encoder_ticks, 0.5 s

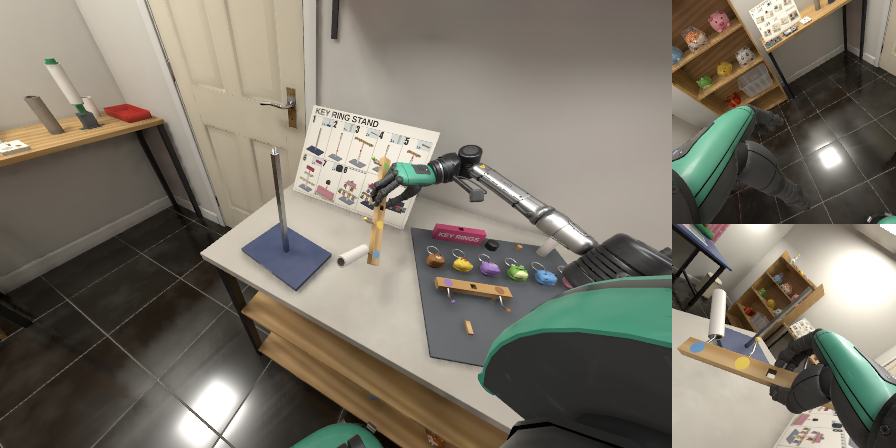R joints 34 69 -18 76 -41 79 87, 505 -368 943, 28 49 -83, 14 83 54, 20, tips 16 29 124, 24 64 125, 6 64 125, -10 43 56, -22 42 51. L joints 92 135 -40 127 110 -86 39, 253 462 1177, 11 -17 -98, -82 -57 1, 96, tips 15 12 123, 21 -106 124, 4 -106 125, -13 -107 122, -28 -104 102. Torso joints 221. Base. Head -26 34. Camera 146 -39 1278, 65 -36 -67, -43 -90 7
2432,2828,1838,2912,1578,2952,3037,20,16,29,124,24,64,125,6,64,125,-10,43,56,-22,42,51,3098,3582,1589,3490,3302,1073,2492,96,15,12,123,21,-106,124,4,-106,125,-13,-107,122,-28,-104,102,221,0,0,2048,1753,2436

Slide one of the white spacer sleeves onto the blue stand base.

2436,2906,1809,2996,1464,2891,3071,5,21,60,112,22,49,119,5,50,119,-10,43,55,-21,42,51,3098,3582,1589,3489,3302,1073,2492,96,15,12,123,21,-106,124,4,-106,125,-13,-107,122,-28,-104,102,221,0,0,2048,1753,2436
